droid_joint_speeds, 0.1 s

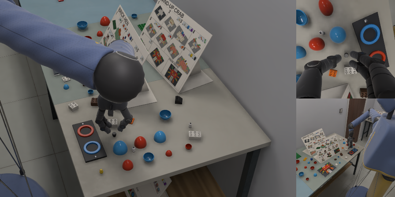R joints 92 84 -126 131 -63 -22 3, 395 -495 857, 0 0 -100, -62 78 0, 23, tips 0 -24 177, 15 22 178, -15 22 178. Torso joints 821. Base. Camera -355 -1361 1999, 55 51 -66, 68 -73 1

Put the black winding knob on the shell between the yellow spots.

[0.00, 0.00, 0.00, -0.02, 0.01, 0.00, -0.02, 0.84, 0.000, 0.000, 0.000, 0.000, 0.000, 0.000, 0.000, 0.000, 0.000, 0.000, 0.000, 0.000, 0.00]
